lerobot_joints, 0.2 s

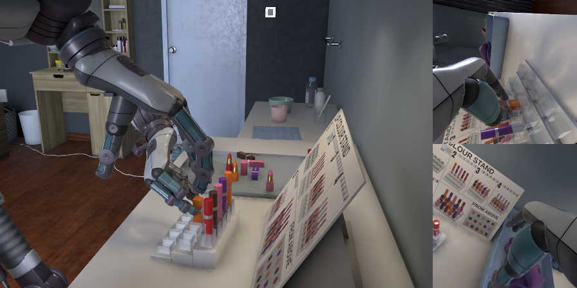R joints 106 76 -85 136 -127 72 -114, 581 -280 253, 0 0 -100, 100 0 0, 119, tips 21 -14 152, 30 130 154, 6 130 155. L joints 53 44 -62 130 22 -45 -31, 562 -17 82, 75 -8 -66, 8 100 -3, 4, tips 22 -41 153, 24 -75 155, 9 -56 79. Torso joints 475. Base. Camera 793 -796 462, -22 93 -30, 97 23 0
{"right_j1.pos": 105.7, "right_j2.pos": 75.5, "right_j3.pos": -85.3, "right_j4.pos": 135.8, "right_j5.pos": -126.8, "right_j6.pos": 72.2, "right_j7.pos": -114.3, "right_grip.pos": 100, "right_thumb_x.pos": 21.3, "right_thumb_y.pos": -13.6, "right_thumb_z.pos": 151.9, "right_index_x.pos": 29.9, "right_index_y.pos": 129.6, "right_index_z.pos": 153.6, "right_middle_x.pos": 5.7, "right_middle_y.pos": 130.3, "right_middle_z.pos": 154.5, "left_j1.pos": 52.7, "left_j2.pos": 44.4, "left_j3.pos": -61.7, "left_j4.pos": 130.4, "left_j5.pos": 21.8, "left_j6.pos": -44.9, "left_j7.pos": -31.5, "left_grip.pos": 3, "left_thumb_x.pos": 21.9, "left_thumb_y.pos": -41.2, "left_thumb_z.pos": 153.3, "left_index_x.pos": 24.0, "left_index_y.pos": -75.5, "left_index_z.pos": 154.8, "left_middle_x.pos": 8.9, "left_middle_y.pos": -55.9, "left_middle_z.pos": 79.1, "t1.pos": 475.1, "forward.pos": 0.0, "left.pos": 0.0, "turn_left.pos": 0.0}

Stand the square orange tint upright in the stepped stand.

{"right_j1.pos": 105.7, "right_j2.pos": 75.5, "right_j3.pos": -85.3, "right_j4.pos": 135.8, "right_j5.pos": -126.8, "right_j6.pos": 72.1, "right_j7.pos": -114.3, "right_grip.pos": 100, "right_thumb_x.pos": 21.2, "right_thumb_y.pos": -13.5, "right_thumb_z.pos": 151.9, "right_index_x.pos": 30.0, "right_index_y.pos": 129.5, "right_index_z.pos": 153.6, "right_middle_x.pos": 5.7, "right_middle_y.pos": 130.2, "right_middle_z.pos": 154.5, "left_j1.pos": 52.7, "left_j2.pos": 44.4, "left_j3.pos": -61.7, "left_j4.pos": 130.4, "left_j5.pos": 21.8, "left_j6.pos": -44.9, "left_j7.pos": -31.5, "left_grip.pos": 0, "left_thumb_x.pos": 21.9, "left_thumb_y.pos": -43.2, "left_thumb_z.pos": 152.8, "left_index_x.pos": 24.0, "left_index_y.pos": -73.4, "left_index_z.pos": 154.3, "left_middle_x.pos": 8.1, "left_middle_y.pos": -55.9, "left_middle_z.pos": 78.7, "t1.pos": 475.1, "forward.pos": -0.1, "left.pos": -0.1, "turn_left.pos": 0.0}
